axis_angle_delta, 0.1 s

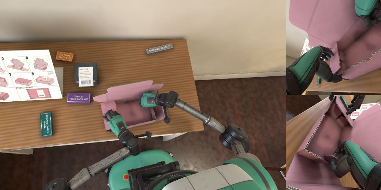R 473 -34 34, 25 -14 -96, 19 98 -9, 0, tips 19 36 105, 20 51 105, 6 46 60, -10 43 56, -22 42 51. L 395 170 88, 23 34 -91, -96 -9 -28, 76, tips 15 0 124, 20 -91 126, 4 -91 125, -12 -87 122, -28 -88 109. Base. Camera 203 191 1105, 28 -19 -94, -23 -97 13

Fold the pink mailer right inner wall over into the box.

right position: -0.3 -0.2 -1.9; rotation: -0.47 0.87 0.17 1.1; thumb: 0.2 1.8 -1.1; index: 0.3 -1.5 -0.9; middle: 0.0 0.0 0.3; ring: 0.0 -0.1 0.0; little: 0.1 -0.1 0.0
left position: 0.4 0.1 -0.3; rotation: -0.08 0.99 -0.10 0.2; gripper: 7.3; thumb: 0.0 -0.2 0.0; index: 0.0 0.0 0.0; middle: 0.0 0.0 0.0; ring: 0.0 0.0 0.0; little: 0.0 0.0 0.0
base: 0.0 0.0 0.0
